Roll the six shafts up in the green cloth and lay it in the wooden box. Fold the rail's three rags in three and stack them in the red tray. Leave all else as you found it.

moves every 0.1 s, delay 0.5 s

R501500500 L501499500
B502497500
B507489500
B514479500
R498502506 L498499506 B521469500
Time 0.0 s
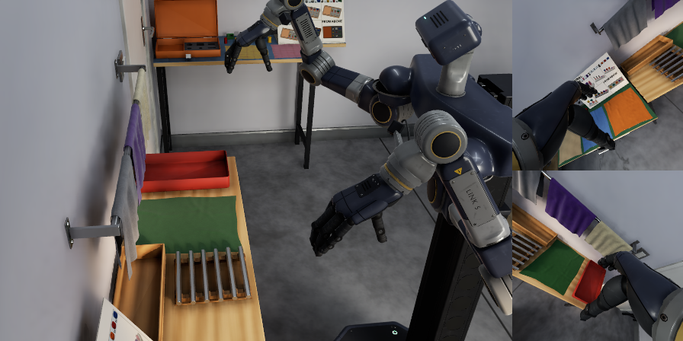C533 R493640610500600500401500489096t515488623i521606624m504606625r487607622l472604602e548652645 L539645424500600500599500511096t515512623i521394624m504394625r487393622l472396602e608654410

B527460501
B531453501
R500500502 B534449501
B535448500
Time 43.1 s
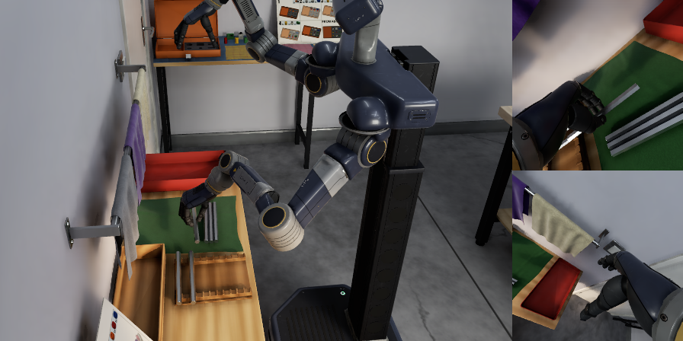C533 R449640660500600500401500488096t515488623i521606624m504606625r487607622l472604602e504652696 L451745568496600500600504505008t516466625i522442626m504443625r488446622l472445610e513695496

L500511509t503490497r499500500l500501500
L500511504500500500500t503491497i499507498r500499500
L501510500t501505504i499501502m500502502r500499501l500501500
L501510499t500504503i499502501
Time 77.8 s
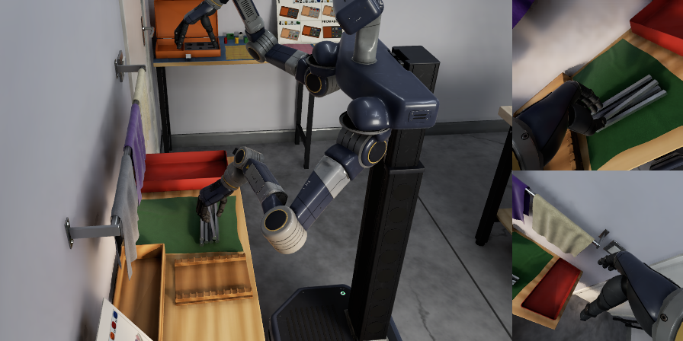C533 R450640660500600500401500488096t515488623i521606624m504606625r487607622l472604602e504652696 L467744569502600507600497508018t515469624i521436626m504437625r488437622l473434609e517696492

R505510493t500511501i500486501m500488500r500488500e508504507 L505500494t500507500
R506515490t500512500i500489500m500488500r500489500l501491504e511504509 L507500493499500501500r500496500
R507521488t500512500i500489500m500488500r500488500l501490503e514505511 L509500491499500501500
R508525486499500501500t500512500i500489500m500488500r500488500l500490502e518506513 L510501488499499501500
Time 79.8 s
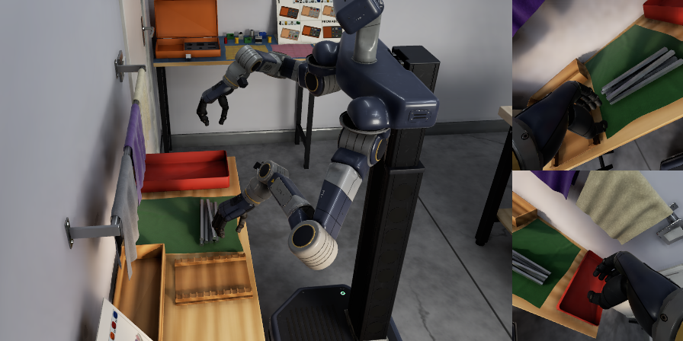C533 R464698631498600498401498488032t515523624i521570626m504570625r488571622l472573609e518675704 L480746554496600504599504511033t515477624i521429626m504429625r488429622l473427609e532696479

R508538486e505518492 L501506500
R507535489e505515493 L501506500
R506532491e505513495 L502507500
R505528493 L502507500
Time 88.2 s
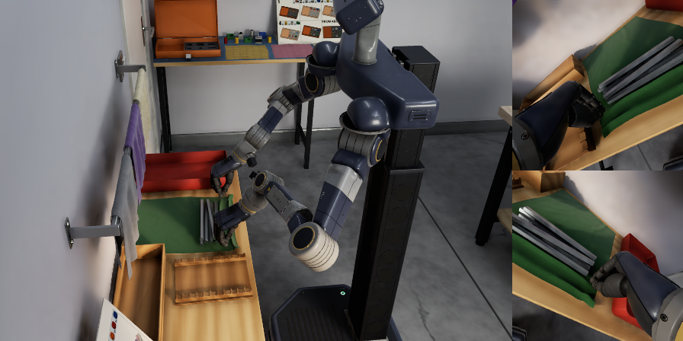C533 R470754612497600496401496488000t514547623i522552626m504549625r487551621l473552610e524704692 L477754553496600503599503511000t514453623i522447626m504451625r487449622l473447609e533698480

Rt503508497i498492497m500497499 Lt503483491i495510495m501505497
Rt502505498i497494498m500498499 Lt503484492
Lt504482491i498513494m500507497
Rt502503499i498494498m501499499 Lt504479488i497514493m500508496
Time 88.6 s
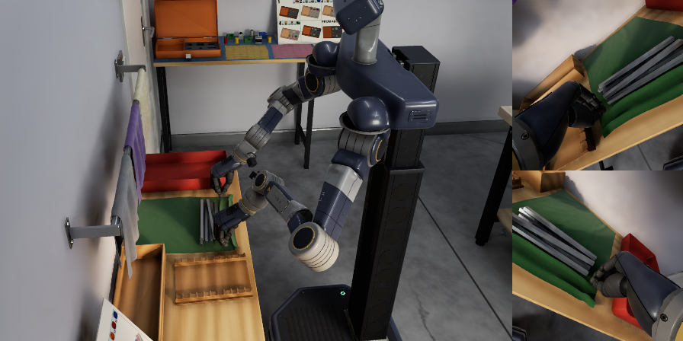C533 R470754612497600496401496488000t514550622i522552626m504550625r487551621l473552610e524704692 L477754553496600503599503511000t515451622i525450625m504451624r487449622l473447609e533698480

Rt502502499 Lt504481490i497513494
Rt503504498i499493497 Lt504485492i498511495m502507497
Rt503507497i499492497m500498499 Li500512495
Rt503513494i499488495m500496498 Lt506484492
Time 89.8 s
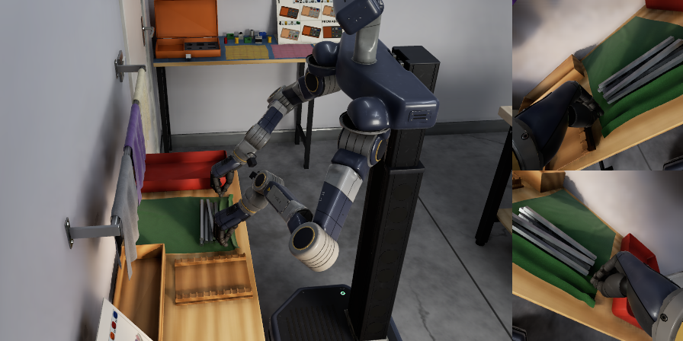C533 R470754612497600496401496488000t513550622i522551626m503550625r487551621l473552610e524704692 L477754553496600503599503511000t511449621i519453624m503447626r487449622l473447609e533698480

Rt504515493i499487494 Lt505491496i500507497m502506497
Rt504511495i499488495m500495498
Rt504512495 Lt505488494i499508496m502507497
Rt504515493i498488495m500494497 Lt504486493i498509495
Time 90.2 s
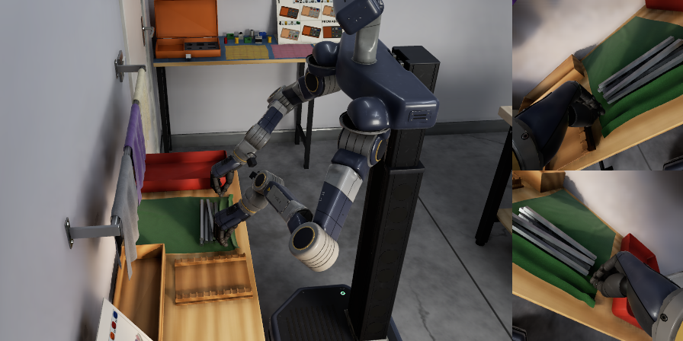C533 R470754612497600496401496488000t513550622i521552626m504550625r487551621l473552610e524704692 L477754553496600503599503511000t512448621i520452625m503448626r487449622l473447609e533698480

Rt504513494i499488495m501495497 Lt504485492i498510495m501508496
Rt504512495i499489496 Lt505482490i498511494m501509495
Lt505480489i498512494m501510495
Rt504513494i498488495 Lt505480489i497512494
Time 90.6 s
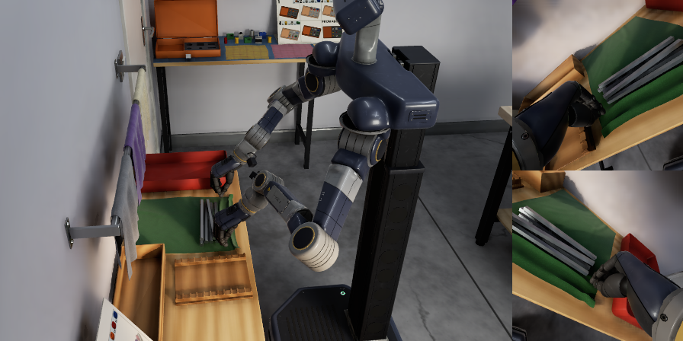C533 R470754612497600496401496488000t513550622i521552626m504550625r487551621l473552610e524704692 L477754553496600503599503511000t513448621i522453624m504448626r487449622l473447609e533698480

Rt503510496i498490496m500496498
hold
Rt503511495i498490496
Rt503509496i499490496m501496498
Ri499491496
Rt504510496i498490496
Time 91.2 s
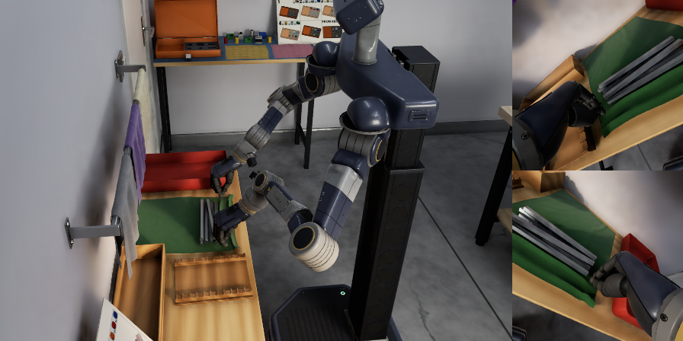C533 R470754612497600496401496488000t513550622i522551626m503550625r487551621l473552610e524704692 L477754553496600503599503511000t514447621i523453624m504448626r487449622l473447609e533698480

Rt504513494i498489495
Rt504514493i498488495m501495497
Rt504513494
Rt504515493i498488495m501494497
Rt504516492i498487494
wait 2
Rt504517491i497487494
Rt504518491m501493496
hold
Rt506519490i501485494m501491496
Rt507520490
Rt507518491i502487494m501491496
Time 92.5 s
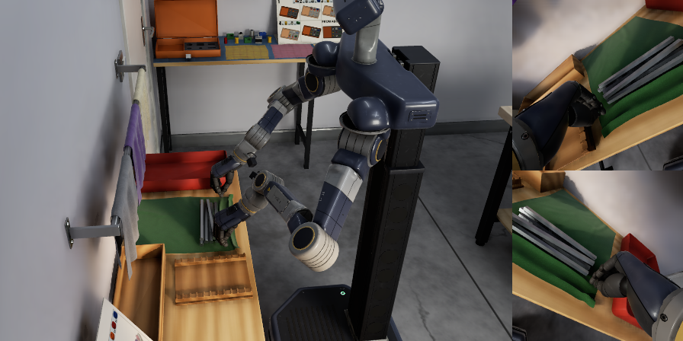C533 R470754612497600496401496488000t513551622i521550625m504551625r487551621l473552610e524704692 L477754553496600503599503511000t514447621i523453624m504448626r487449622l473447609e533698480

Rt506512495i502490496m502493497
Rt505511495i500492496
Rt504513494i498491496m501494497
Rt504514493m500493496
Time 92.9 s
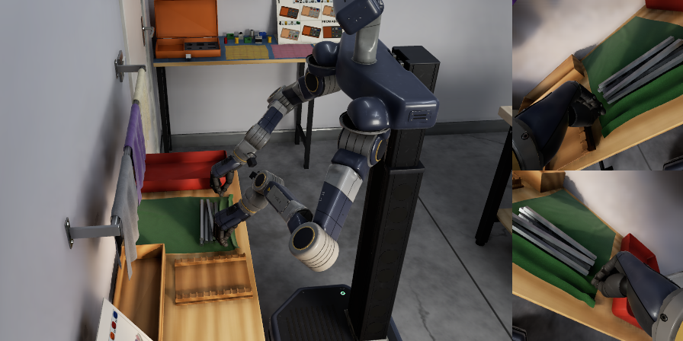C533 R470754612497600496401496488000t510550622i518549625m503552626r487551621l473552610e524704692 L477754553496600503599503511000t514447621i523453624m504448626r487449622l473447609e533698480

Rt504516492i498489495
Rt504514493i497490495
R501499499 Lt504482489
R502499496498500500500t504507497i499495498m502496498r500502500l499502500e498499500 L502499503502500500500t503489494i497507496m500507496r500498500l500498501
R504499493497500500500t503495501i500502500m501501499r500504500l500505500 L503500507504500500500t502504501i499499500m500500499r500495500l500496501
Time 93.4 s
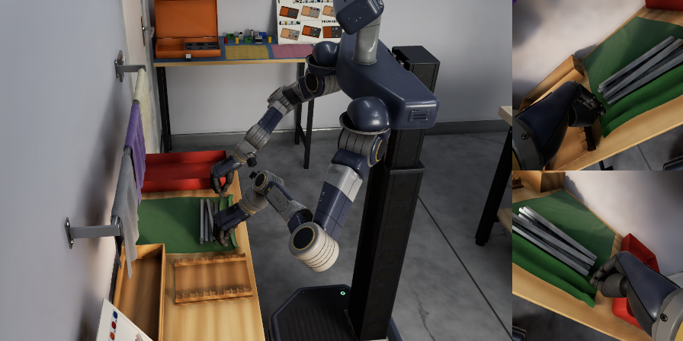C533 R470754612497600496401496488000t513551622i522549625m504551626r487551621l473552610e524704692 L477754553496600503599503511000t514447621i523453624m504448626r487449622l473447609e533698480

R506500490495500499500t503487503i500507501m501504500r500506500 L504500510505500501500t501514504i499491502m500496500r500494500l500494500
R507501487494500499500t502486503i500507501m500504500l500505500 L504500512505500501500t502515504i500491502m500496500
R506501488495500500500 L504500512505500501500m500497500e500504503
R505501491496500500500i500505501 L503501510504500501500r500499500
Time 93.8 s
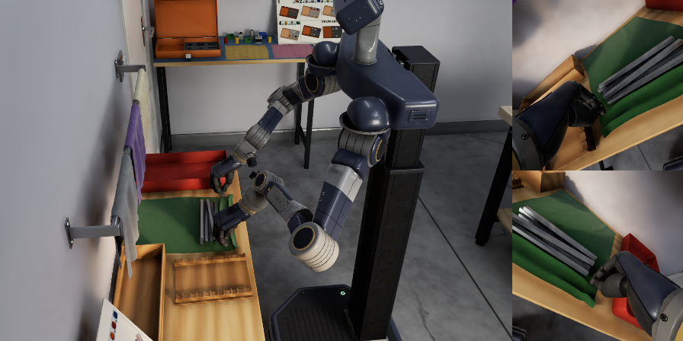C533 R470754612497600496401496489000t512551621i521548624m503552625r487551621l473552610e524704692 L477754553496600503599503511000t514447621i523453624m504448626r487449622l473447609e533699480

R503503495m501501500 L503504506
R502505498 L502506503501500500500
R502508499 L501508501
R502510499 L501510500
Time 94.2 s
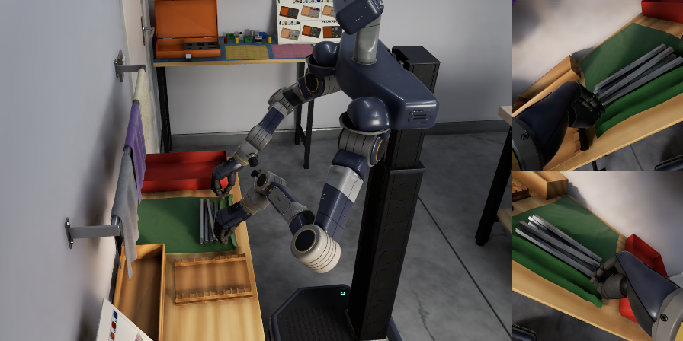C533 R473754607498599489401497489000t512546622i521553625m503555625r487557621l473558610e525706691 L478754558495599510599504512000t512449620i521451624m503446625r487443622l473441609e534701481

R501509499 L502509500
R501506500 L501506500
R501503500 L501503500
hold
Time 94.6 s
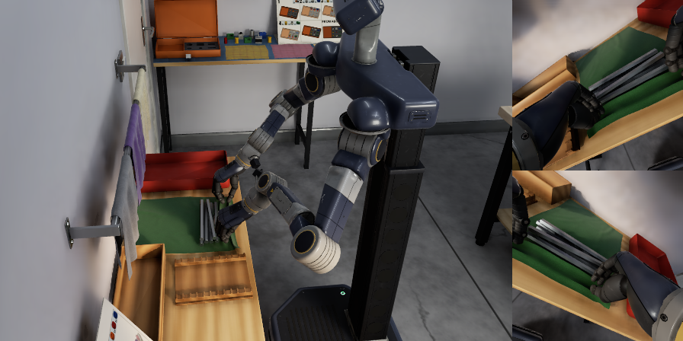C533 R474756605498599486401497489005t514537624i521557625m504557625r487557621l472559610e526708690 L479756560495599513599504512000t512449620i521451624m503445625r487443622l473441609e535703482

Rm499501501 Lm501499501
Rt501500500
hold
R503502501t501499500 L502502501
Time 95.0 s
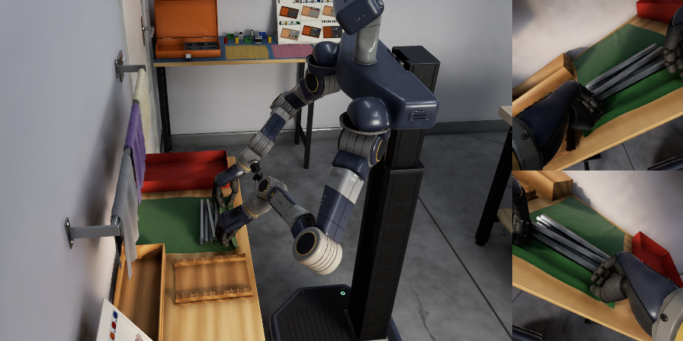C533 R474759604498599486401496489004t514537624i521557626m504556625r487557621l472559610e527709690 L479759560494599513599504512000t511451620i521451623m503444625r487443622l473441609e536703483

R505502501 L504502501m501498501
R507502501 L507502502
R509502501m500501501 L510502502i500493502m500499501
R511502502 L512502502
R512502502 L512502501
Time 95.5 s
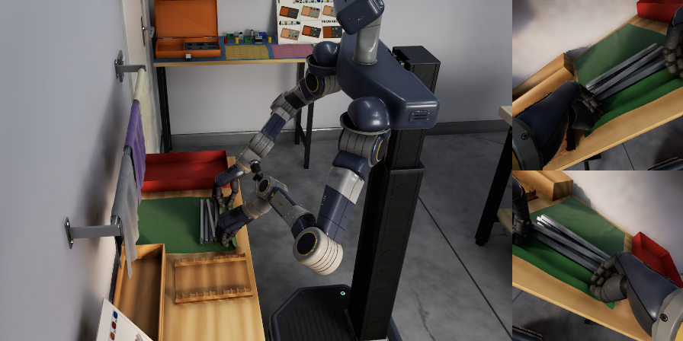C533 R474759604498599486401496489004t515537624i521557626m504556625r487557621l472559610e527709690 L479759560494599513599504512000t511451621i521451623m504444625r487443622l473441609e536704483

R512503501 L512502501
R511503501m501499501 L511503501m500502500
R509503501 L509503501m500503500
R507503501m500498500 L507503501
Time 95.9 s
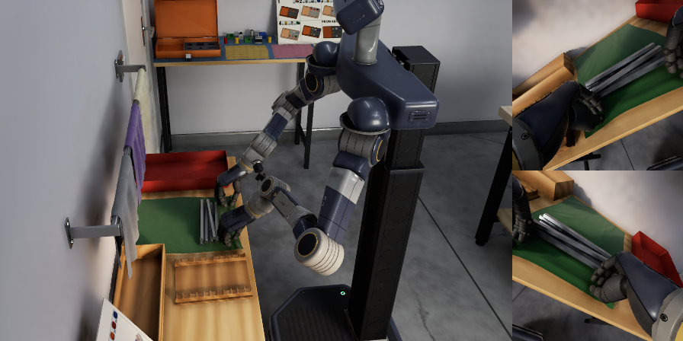C533 R477759605497599486401496489006t515536624i521557626m504558625r487557621l472559610e529709691 L482759561494599513599505512005t515462624i521444626m504441626r487443622l473441609e537704482

Rm500497500
L504503500m500504499
R503503500m500496500
Lm499505499
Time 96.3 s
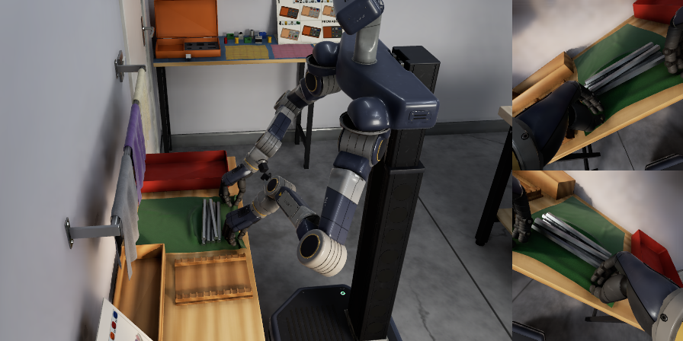C533 R480759605497599486401495489007t515536624i521557626m504559626r487557621l472559610e531708692 L485759561494599513599505512006t515463625i521443626m504441626r487443622l473441609e538705482

Rm500497499 Lm499504499
hold
hold
L502502500500500499500
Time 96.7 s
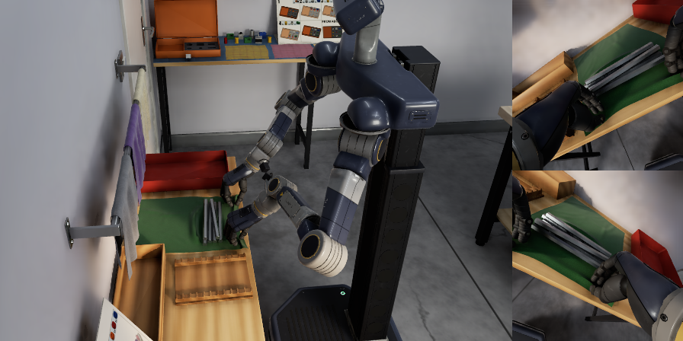C533 R481759605497599486401495489006t516536624i521557626m504558626r487557621l472559610e531708692 L486759561494599513599505511006t515463625i521443626m504442626r487443622l473441609e539705482

Rm499499500
R503503500 L503502500t500501500
R504503500 L504502500m501501500
R506502501 L506502500e499498499
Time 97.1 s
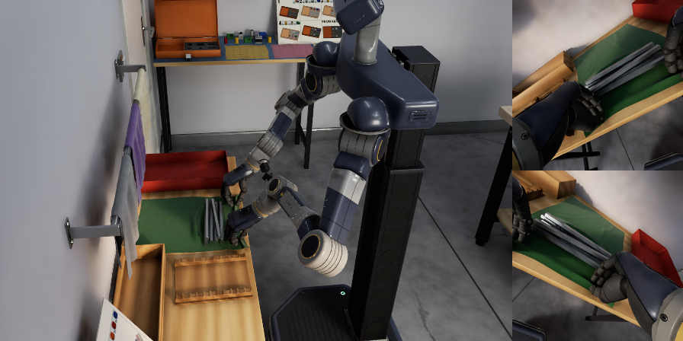C533 R481759605497599486401496489005t516536624i521557626m504556625r487557621l472559610e531708692 L486759561494599513599504511004t515463625i521443626m503444625r487443622l473441609e539705482

R508502501 L508502501
R509502501 L509502501t501501500
R510502501m501500500 L510502501m500500499
R510502501 L511502501
R511502501 L511502501t500501500
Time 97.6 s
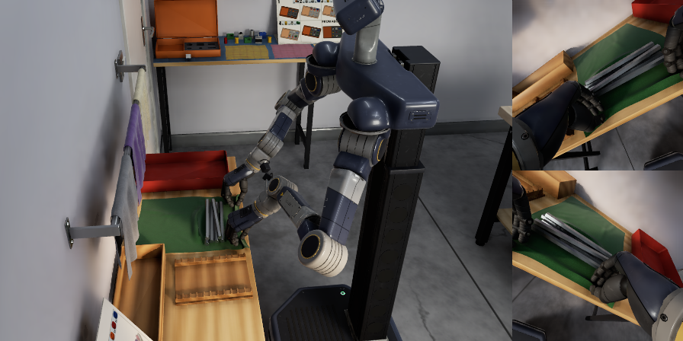C533 R482759605497599486401496489005t516536624i521557626m503556625r487557621l472559610e531708692 L487759561494599513599504511004t515463624i521443626m504444625r487443622l473441609e539704482

R511502501m500500501 L510502501m500501500
R510502501 L510501501m500501501
R509502501 L510501501
R509503501 L509502500t499500500
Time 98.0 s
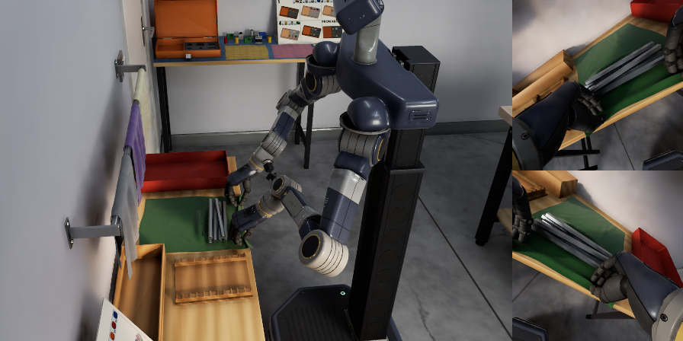C533 R485759606497599486401496489005t516536624i521557626m504557625r487557621l472559610e533708693 L490759562494599513599504511005t516463624i521443626m504443625r487443622l473441609e539705482

R507503501 L507502500
R505503501 L505502500
R504503501m499498500 L504502500
hold
